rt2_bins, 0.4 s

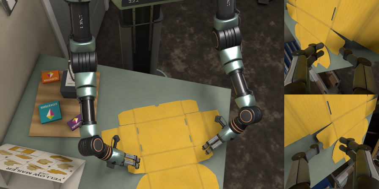R 560 -177 50, 21 56 -80, 26 76 60, 42, tips 0 -31 146, 12 28 147, -12 28 147. L 560 166 50, 21 -56 -80, -26 76 -60, 39, tips 0 28 145, 12 -28 147, -12 -28 147. Base. Camera 843 -203 1278, -43 10 -90, 20 98 1

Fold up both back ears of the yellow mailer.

0 128 141 148 128 128 128 194 128 129 127 128 128 128 128 128 128 128 115 149 128 128 128 193 128 128 128 128 128 128 128 128 128 128 128 128
